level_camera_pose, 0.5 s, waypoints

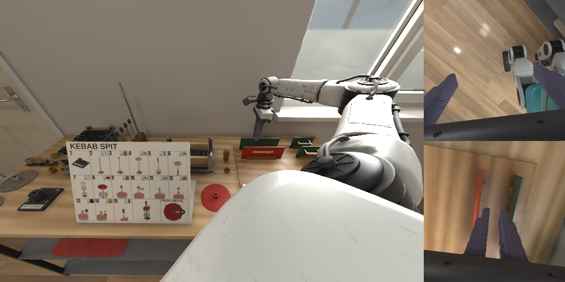R 228 429 590, -1 100 0, 0 0 100, 16. L -312 195 -197, 0 100 0, 61 0 79, 128. Base. Head -52 38. Camera 560, 0 61 79, 100 0 0
R557607398499600500500500600016 L422549201500600500561500579128 B500500500 E500500

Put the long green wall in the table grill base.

R565609405500600500500500600016
